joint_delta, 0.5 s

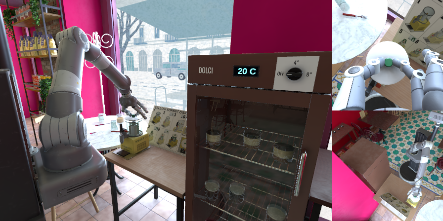R joints -67 35 -30 97 27 28 56, 570 489 273, 38 32 -87, 69 -72 4, 17, tips 0 -19 175, 30 95 177, 0 21 178, -30 94 176. Torso joints 730. Base. Camera -32 -650 639, 60 76 -26, 78 -62 -1

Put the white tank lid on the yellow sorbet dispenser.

R510510514504515481495485t500521490i500500500m500467484r500500501
